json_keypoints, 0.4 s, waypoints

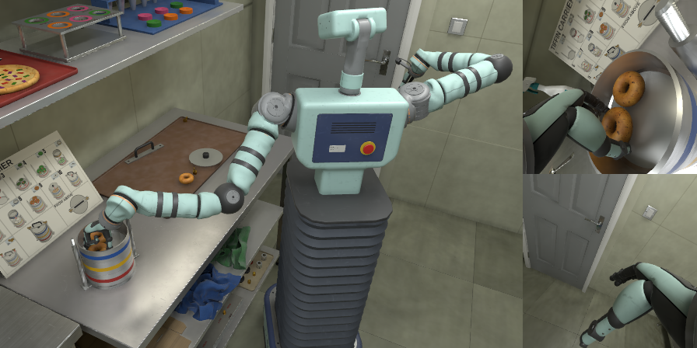R 456 -383 1169, 22 27 -94, 77 -63 0, 81, tips 13 -10 103, 18 89 104, 3 90 105. L -262 753 984, -20 6 -98, -28 -96 0, 34, tips 12 -8 105, 13 -72 105, 5 -38 53. Base. Camera -1177 403 1884, 81 -10 -57, -9 -99 4
{"right": {"points": [429.9, -415.2, 1281.9, 417.1, -351.4, 1169.3, 494.9, -415.2, 1169.2], "thumb": [12.6, -10.3, 103.3], "index": [17.8, 89.0, 104.3], "middle": [3.4, 89.6, 105.3]}, "left": {"points": [-238.1, 746.0, 1101.2, -269.6, 727.2, 983.8, -254.4, 779.1, 983.9], "thumb": [11.9, -8.1, 104.6], "index": [12.8, -71.8, 105.4], "middle": [5.0, -37.8, 52.5]}, "base": [0.0, 0.0, 0.000]}

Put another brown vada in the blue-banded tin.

{"right": {"points": [429.9, -415.5, 1281.9, 417.0, -351.6, 1169.2, 494.8, -415.5, 1169.1]}, "left": {"points": [-237.8, 745.9, 1097.5, -269.4, 726.5, 980.1, -254.0, 779.5, 980.1], "thumb": [13.3, -6.7, 104.7], "index": [12.9, -74.0, 105.4], "middle": [5.0, -36.7, 52.5]}, "base": [0.1, -0.1, 0.000]}
